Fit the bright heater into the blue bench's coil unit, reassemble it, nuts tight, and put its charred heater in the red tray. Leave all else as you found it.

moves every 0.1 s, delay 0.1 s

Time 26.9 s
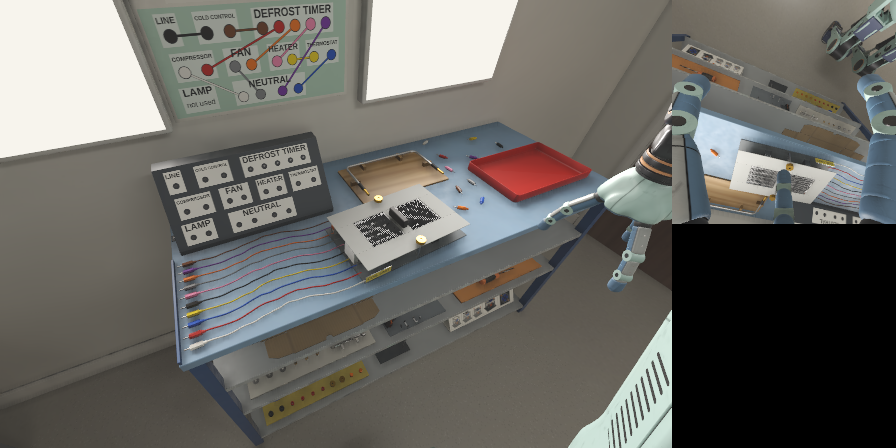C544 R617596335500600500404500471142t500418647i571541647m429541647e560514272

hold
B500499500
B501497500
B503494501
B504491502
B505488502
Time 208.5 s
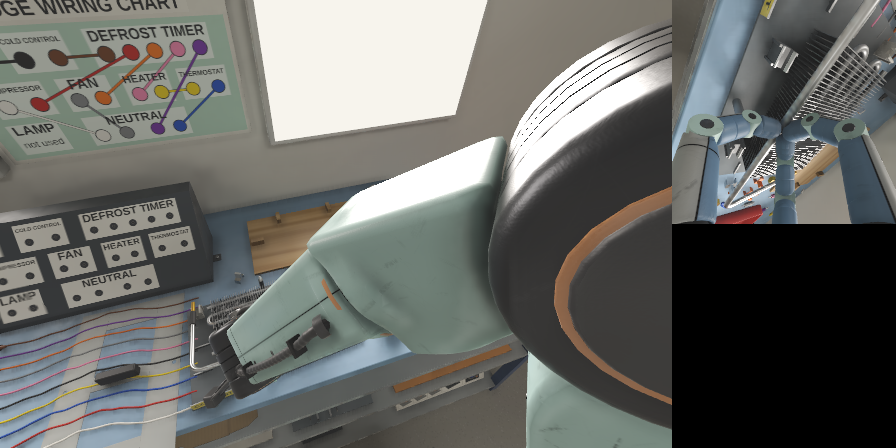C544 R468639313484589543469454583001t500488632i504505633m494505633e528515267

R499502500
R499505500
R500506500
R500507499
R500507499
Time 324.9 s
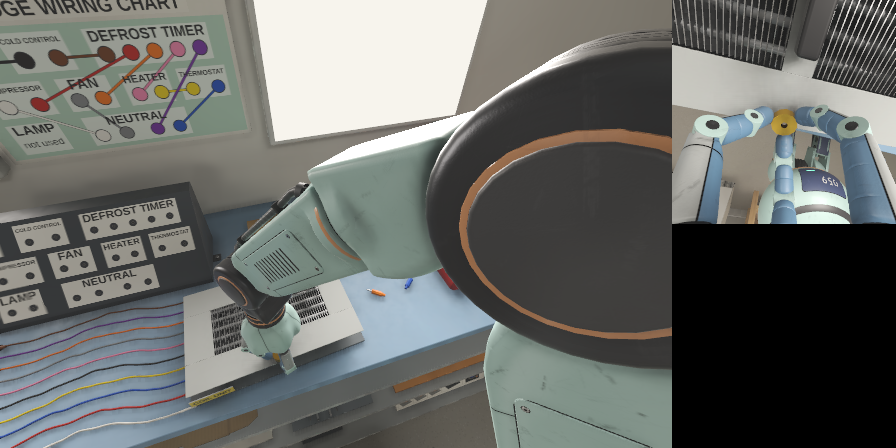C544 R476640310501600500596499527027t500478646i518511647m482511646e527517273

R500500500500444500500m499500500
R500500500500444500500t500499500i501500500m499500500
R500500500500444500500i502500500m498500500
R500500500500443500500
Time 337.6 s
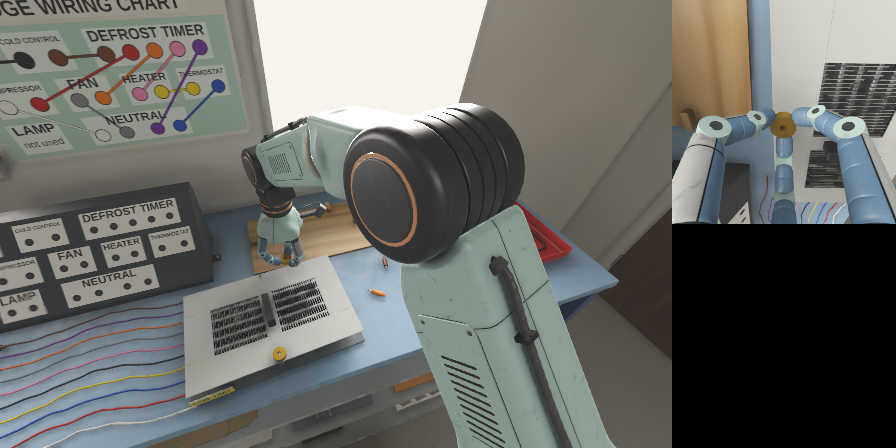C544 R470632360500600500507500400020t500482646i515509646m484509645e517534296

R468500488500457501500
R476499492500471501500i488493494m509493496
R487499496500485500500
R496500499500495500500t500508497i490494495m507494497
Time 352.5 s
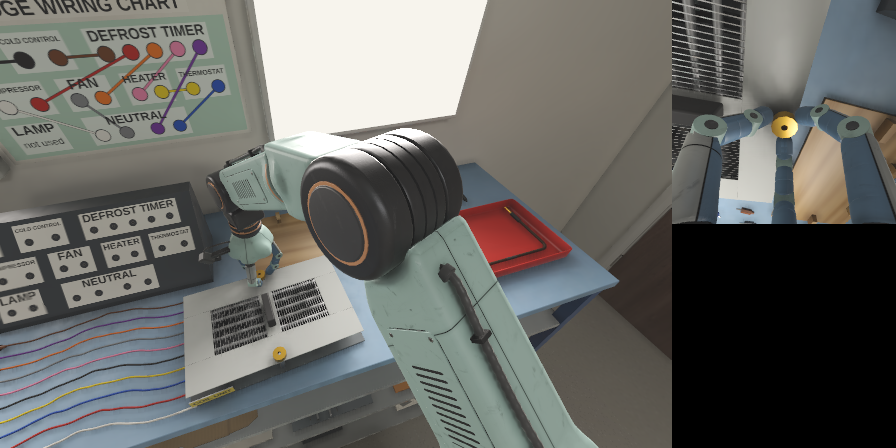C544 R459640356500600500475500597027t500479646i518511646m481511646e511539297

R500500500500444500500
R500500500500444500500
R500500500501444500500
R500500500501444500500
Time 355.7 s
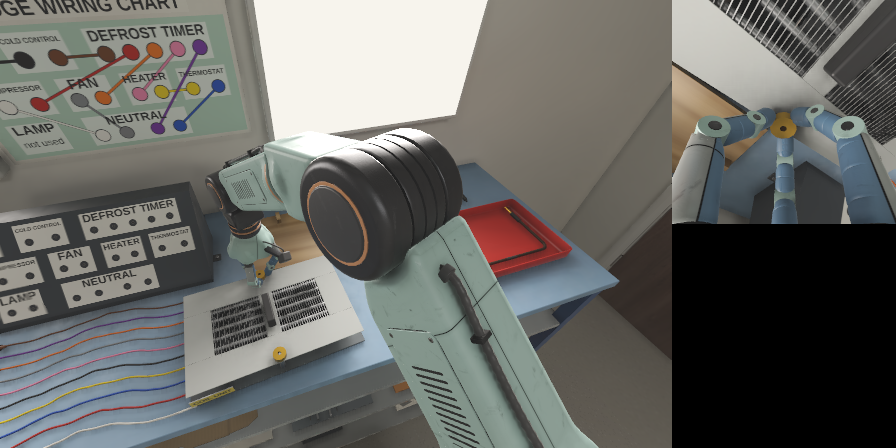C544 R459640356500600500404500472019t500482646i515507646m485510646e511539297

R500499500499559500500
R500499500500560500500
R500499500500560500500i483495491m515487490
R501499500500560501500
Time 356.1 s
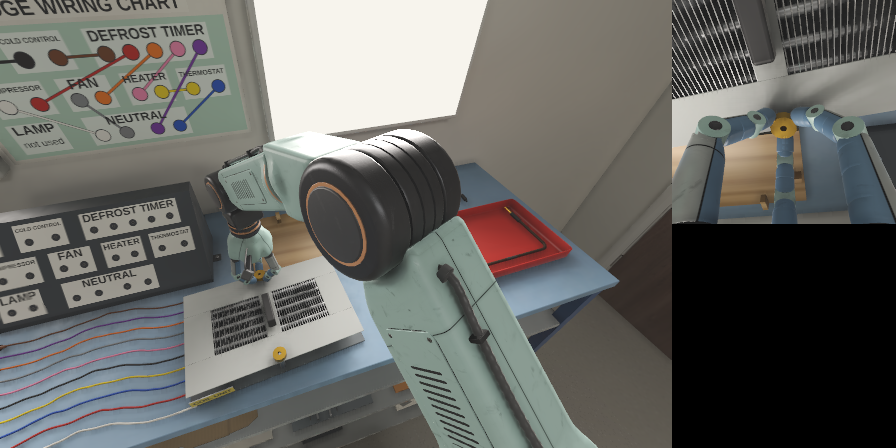C544 R459641356501600500418500557019t500482646i515508646m485510646e510539297

R501500500500559501500
R501499500499559500500
R501499500499560500500t500511495m514486490
R501500500500559500500
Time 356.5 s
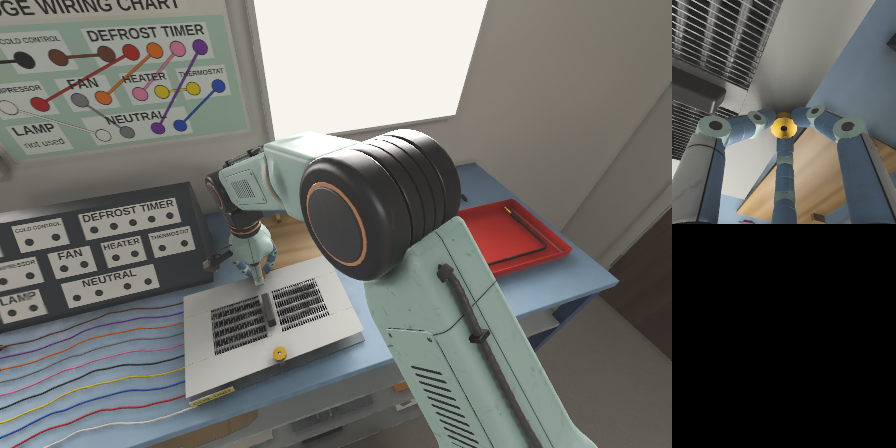C544 R459641356500600500491500600019t500482646i515508646m485510646e511539297

R501500499500560500500
R501500499500560500500
R501499499500560500500
R501499499500560500500
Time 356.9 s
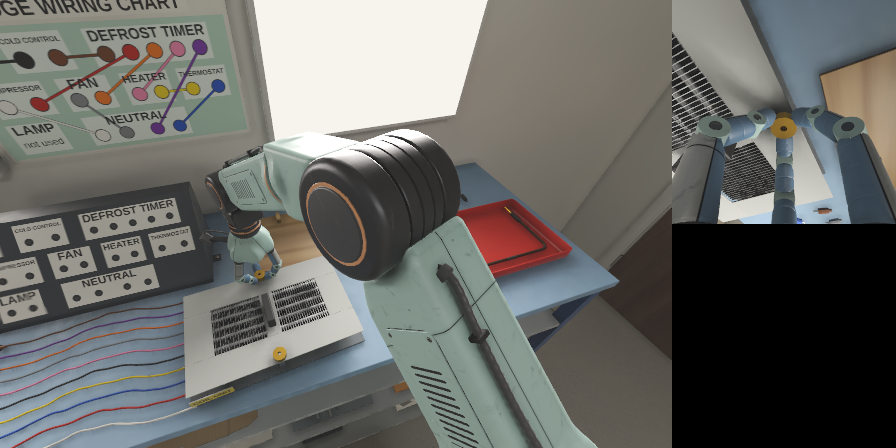C544 R459641356500600500572500570019t500482646i515508646m485510646e510539297

R501500499499560501500
R501500499499560501500
R501499499500560500500
R500500498500560499500i483496491
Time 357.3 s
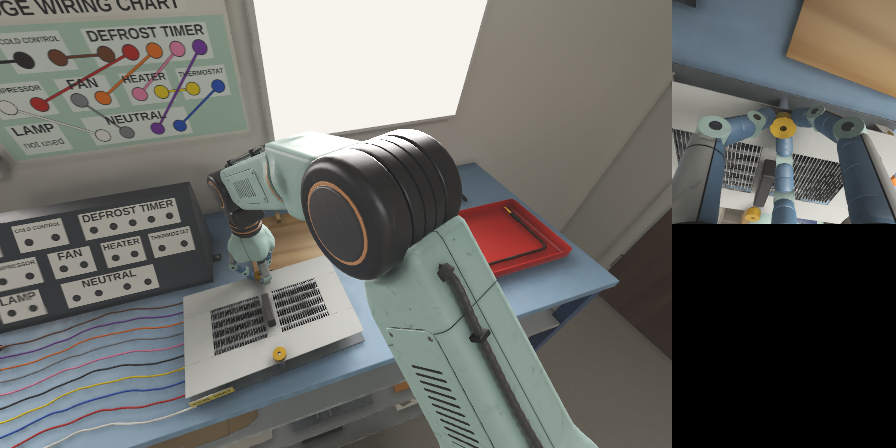C544 R459641356500600500599500487019t500482646i515508646m485509646e511539297

R500500498499555500500
R500499499500535500500
R500499499500514500500
hold
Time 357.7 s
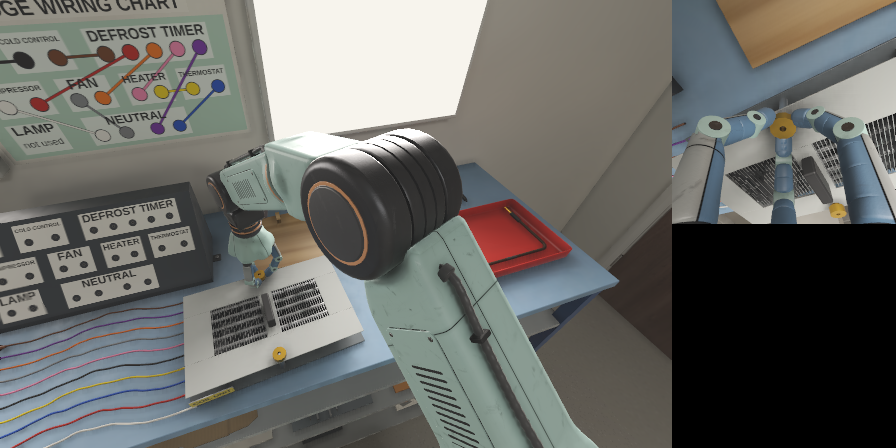C544 R459641356500600500579500438019t500482646i514509646m484509646e511539297

hold
R499500498500496500500t500506497i492498496m508493495
R499500498500490500500t500501500i500500501m501500500
R499499498500472500500t500498500i502501500m498501500
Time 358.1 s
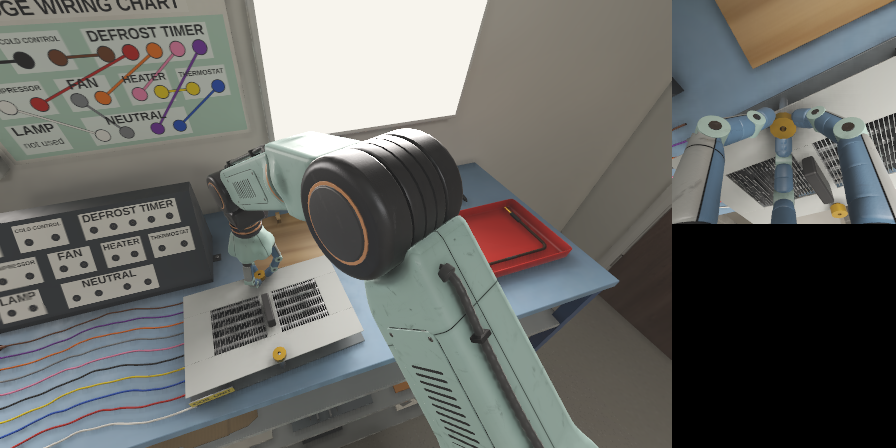C544 R459641356500600500582500443021t500481646i515509646m484509646e511539297

R499499499500454499500t500497500i503502500m497502500
R500500500500445499500
R500501500500444500500
R500500500500443500500
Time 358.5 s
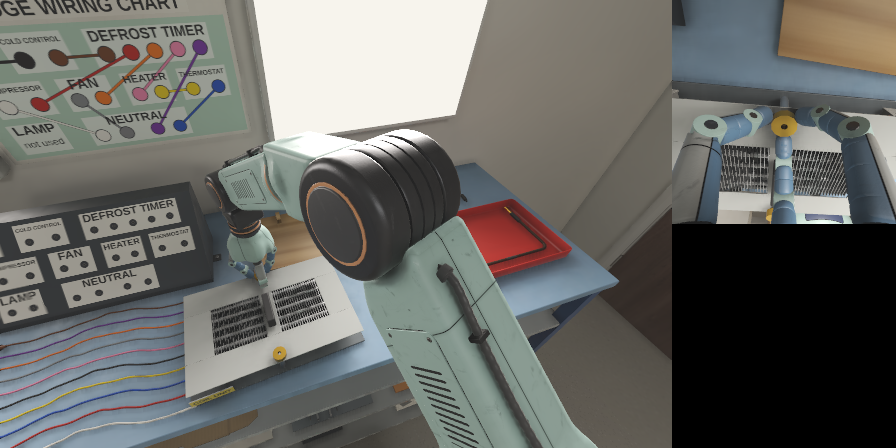C544 R459641356500600500599500514027t500478646i518511646m481511646e510539297

R500500500501444500500
R500500500500444500500t500499500i501500500m499501500
R500500500500444500500i502500500
R500500500500443500500i502500500
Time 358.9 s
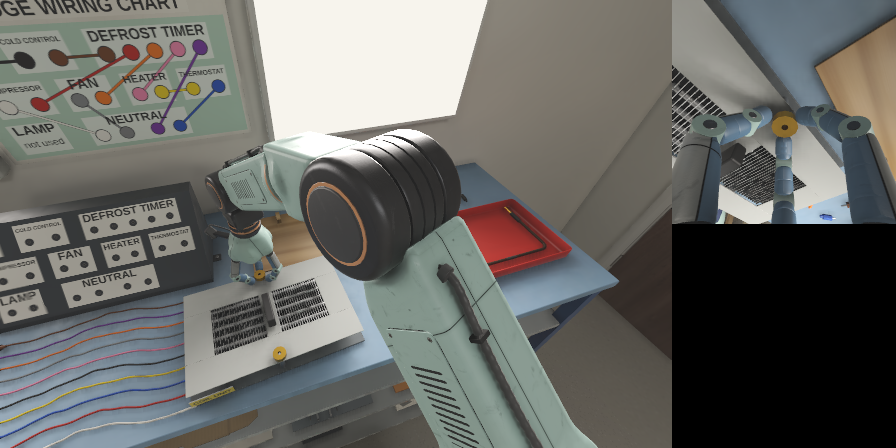C544 R459641356500600500556500583029t500477646i519511646m480511646e510539297

R500500500500443500500
R500500500500444500500
R500500500500443500500
R500500500500444500500t500499500
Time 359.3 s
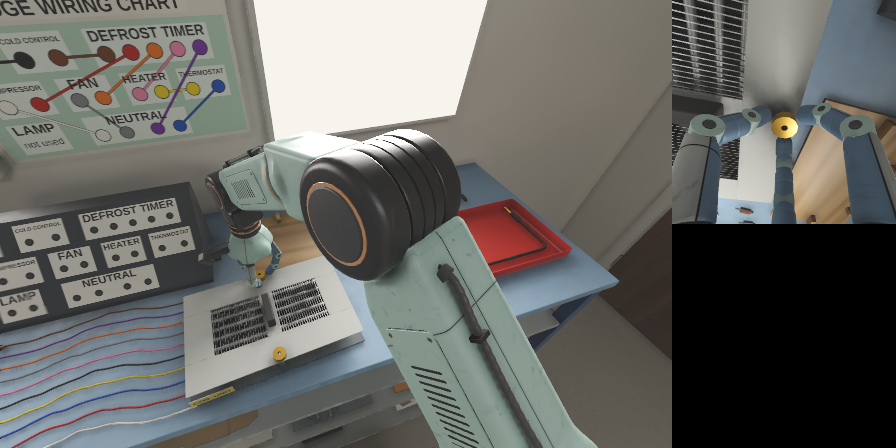C544 R459640356500600500465500594030t500477646i520511646m480512646e510539297

R500499500501443500500
R500500500501443500500
R500500500500444500500
R500500500500445500500
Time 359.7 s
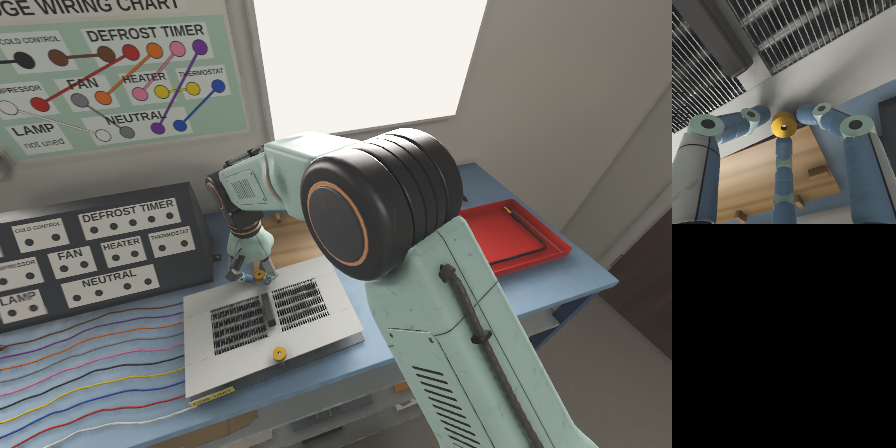C544 R459640356500600500411500546031t500476646i520511646m480512646e511539297

R500500500500444500500
R500500500501443500500
R500500500501443500500
R500499500501444499500
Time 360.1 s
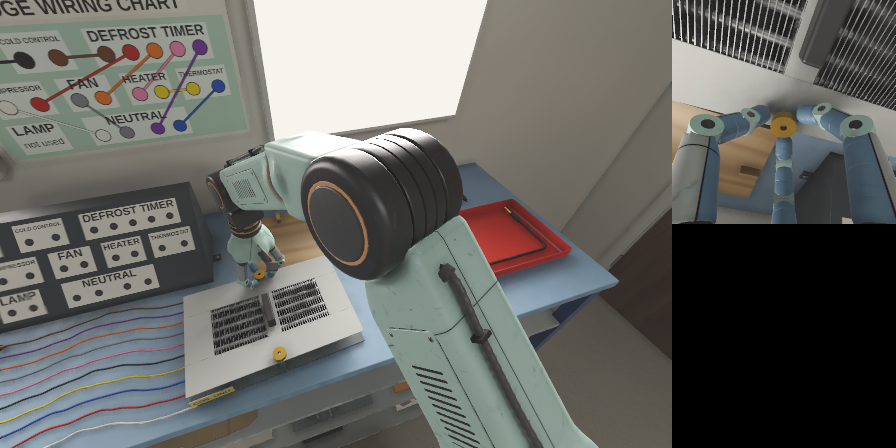C544 R459640356499600500406500465031t500476646i520511646m480512646e511539297

R500499500500443499500
R500500500500443500500
R500500500500444500500
R500500500501445500500
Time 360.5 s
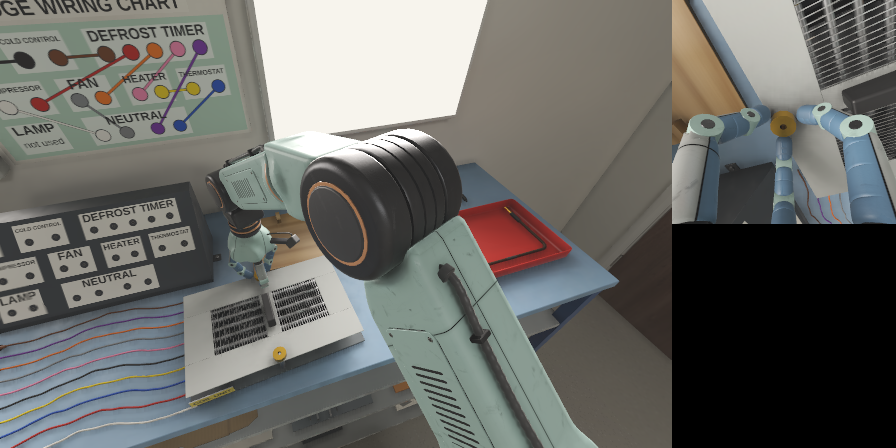C544 R459640356500600500464500407031t500476646i520511646m480512646e510539297

R500500500501444500500
R500500500500444500500
R500500500500448500500
R500500500500468500500
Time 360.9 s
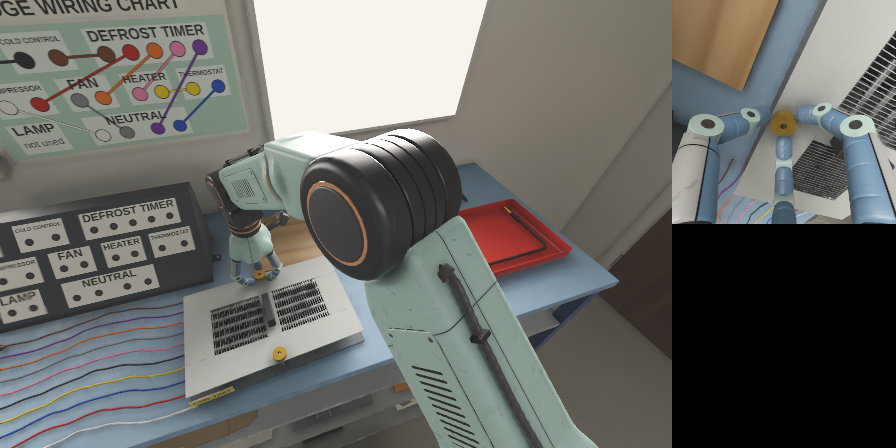C544 R459640356500600500544500410031t500476646i520511646m480512646e510539297

R500500500500488500500
R500500500
hold
Rt500504500i496498500m504498500
R500500500500502500500
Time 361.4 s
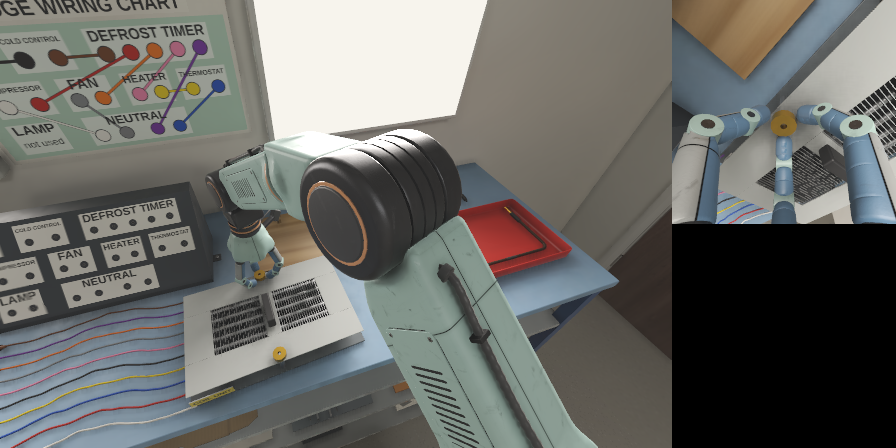C544 R459640356500600500553500415031t500476646i520511646m480512646e510539297

R500500500500504500500t500504500m504498500
R500500500500508500500t500504500i496498500m504497500
R500500500500516500500t500504500i499499500m504497500
R500500500500534500500t500502499i496498498m504498498
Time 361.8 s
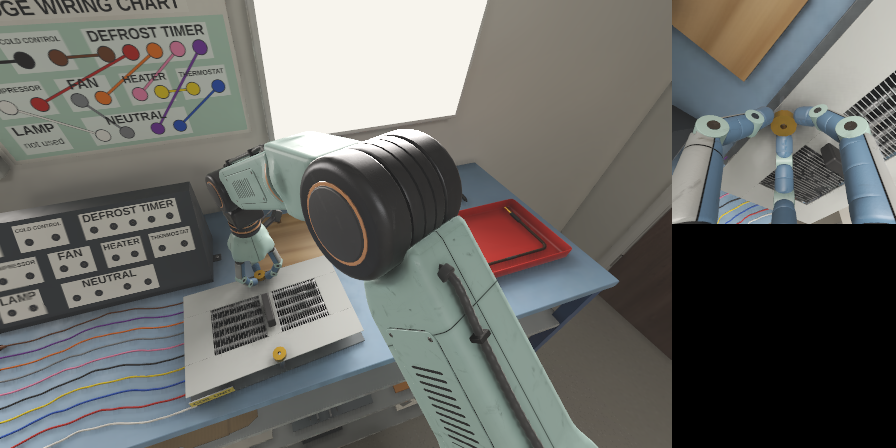C544 R459640356500600500545500411022t500481647i517509647m484510647e511539297

R500500500500550500500t500507496i490495494m510494494
R501500500500558500500t500512494i484491491m515490491
R501500500500560500500t500513494i484491491m516490491
R501499500499560500500m515490491
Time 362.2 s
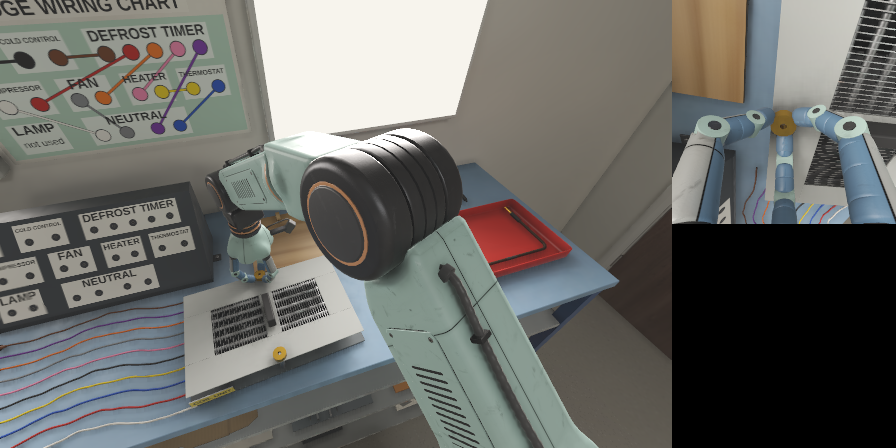C544 R459640356500600500473500404020t500482646i515509646m485509646e511539297

R500499500499560500500
R500499500500561500500
R501499500500560500500i486491492
R501499500499560500500
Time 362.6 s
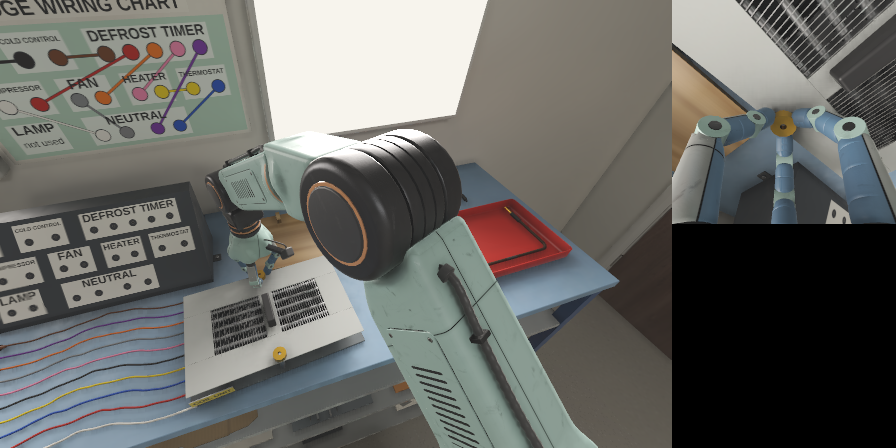C544 R459640356500600500408500461019t500482646i514509645m485509646e511539297

R501499500499560500500
R501499499500560500500
R501499499500560500500
R501499499499560501500
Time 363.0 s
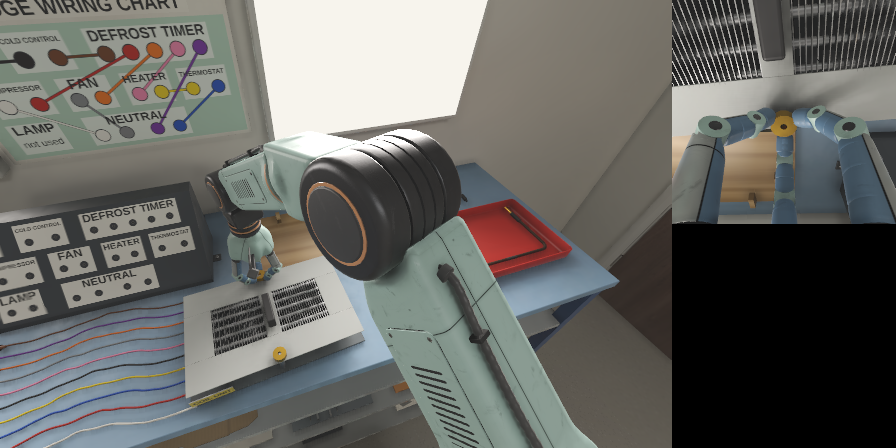C544 R459640356500600500411500546019t500482646i515509646m485510646e510539297

R500499499499561501500m515488491
R500499499500560500500
R500499499500560500500
R500499499499560500500
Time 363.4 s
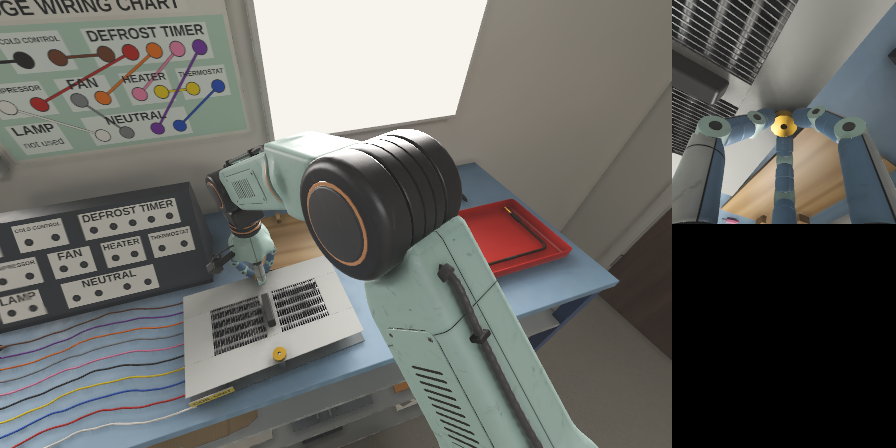C544 R459640356500600500480500598019t500482646i515509646m485509646e510539297

R500499499499560501500
R500499499500560500500
R500499499500561500500
R499499499500561500500
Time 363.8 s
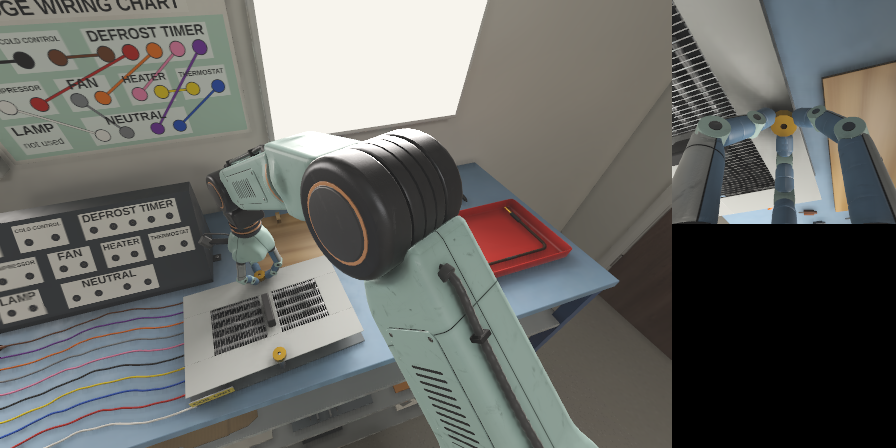C544 R459640356500600500564500577019t500482646i515509646m485509646e510539297

R500499499500560501500
R500499499500560501500
R499499500499560500500
R499499500499560500500
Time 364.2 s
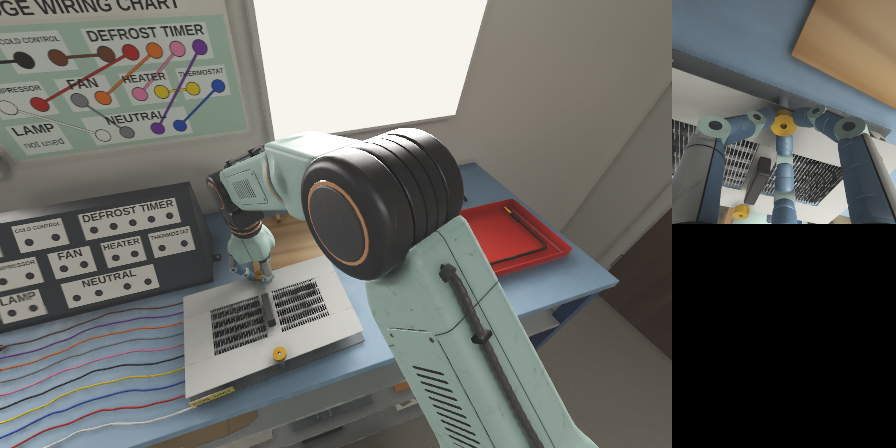C544 R459641356500600500600500498019t500482646i515509646m486509646e510539297

R500499500500555500500
R500499500500535500500
hold
R500499500500502500500
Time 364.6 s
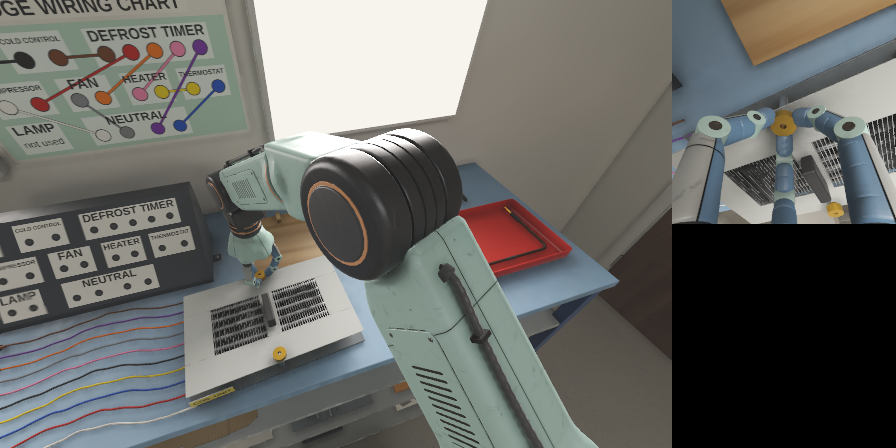C544 R459641356500600500579500438019t500482646i515509646m485509646e511539297

hold
Rt500509495i489493494m511491493
R500499500500497500500t500503499i496498498m504497498
R500499500500491500500t500499500i501501500m499501500
R500499500501473500500t500497500i503502500m497502500
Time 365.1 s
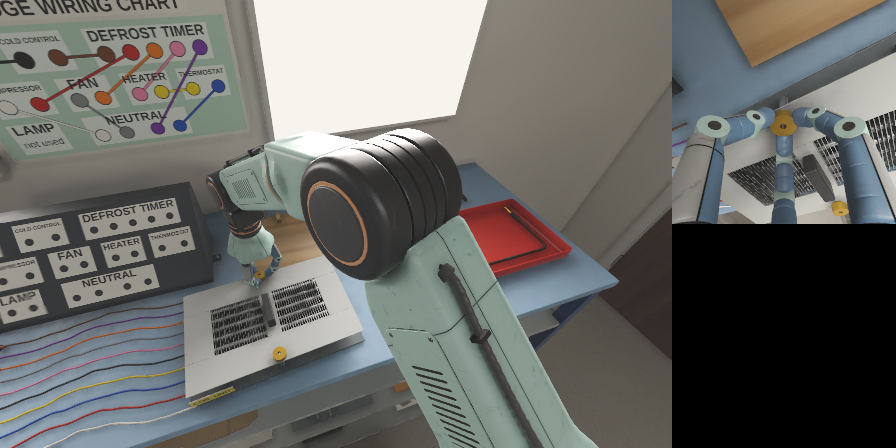C544 R459640356500600500581500441021t500481646i515509646m485509646e511539297

R500499500501454500500t500497500i503501500
R500500500500446500500
R500500500500445500500
R500500501500444500500i501501500m498501500
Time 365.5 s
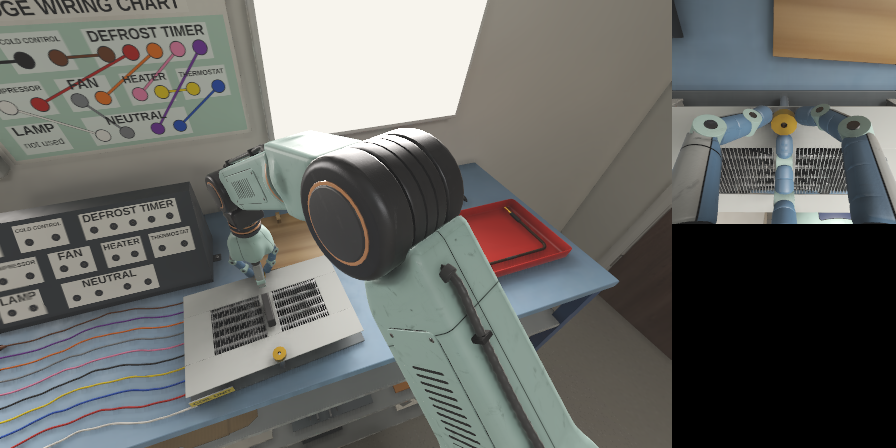C544 R459640356500600500600500503027t500478646i518511646m482511646e511539297

R500500500501443500500t500499500i501501500
R500501500501443500500i501501500
R500500500500444499500m499500500
R500500500500443499500
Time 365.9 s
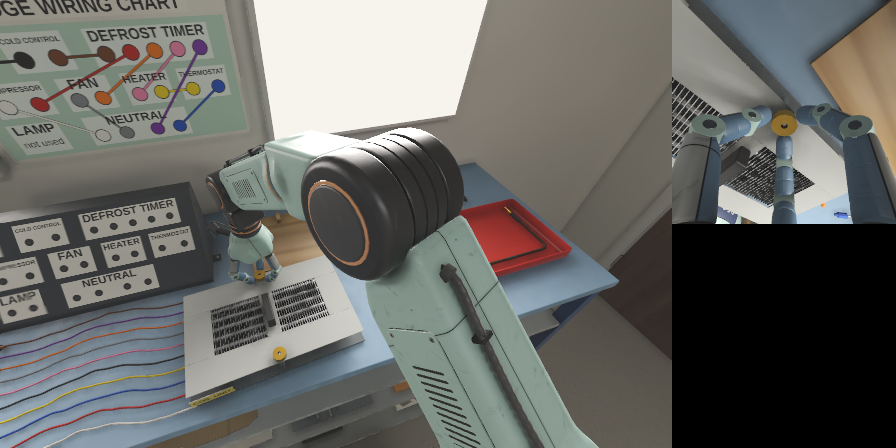C544 R459640356500600500556500583030t500477646i519512646m481512646e510539297

R500500500500444500500i501500500
R500500500500444500500
R500500500500444500500
R500500500500444500500
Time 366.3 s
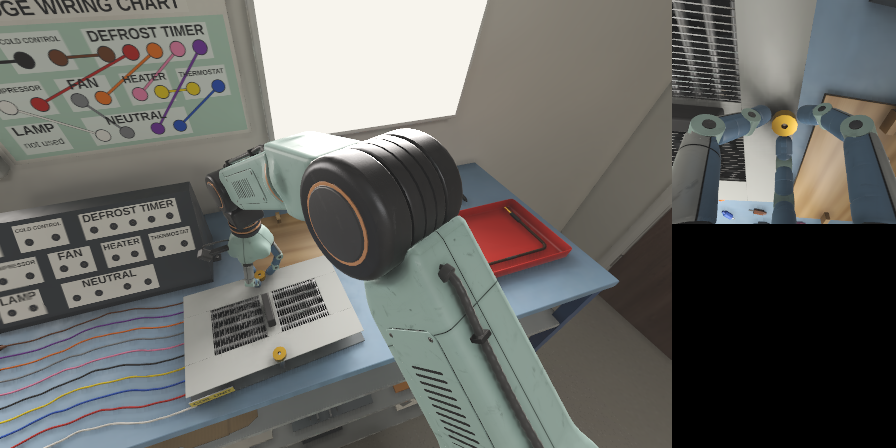C544 R459640356500600500486500599030t500477646i520512646m480511646e510539297

R500500500501444500500
R500500500501444500500
R500500500500445500500
R500500500500444500500
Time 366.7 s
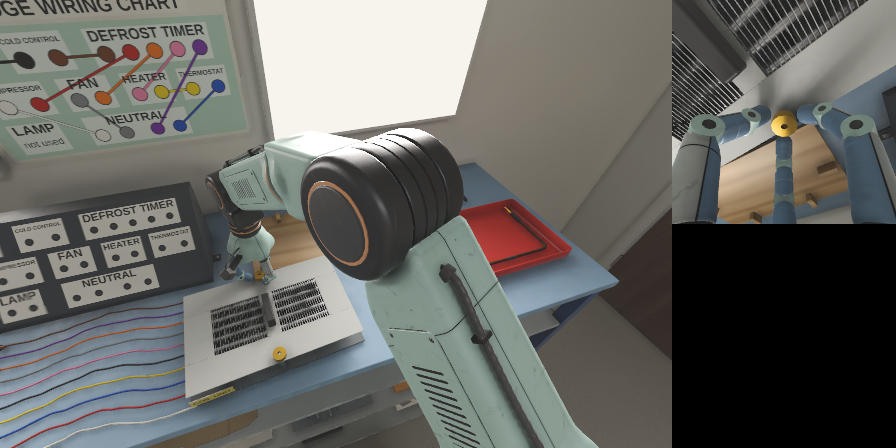C544 R459640356500600500417500556030t500477646i520512646m480511646e511539297

R500500500500443499500
R500500500501444499500
R500500500501444500500
R500500500500444500500
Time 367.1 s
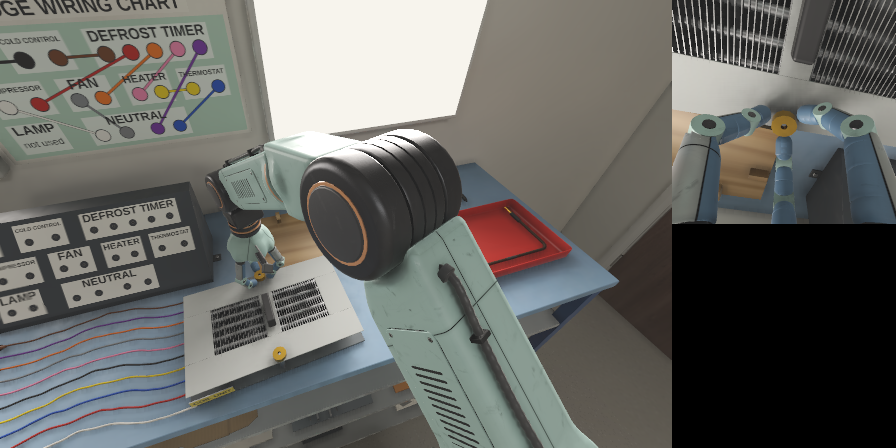C544 R459640356500600500403500475030t500477646i520512646m480511646e511539297

R500500500500444500500
R500500500500444500500
R500500500501443500500
R500500500501444500500
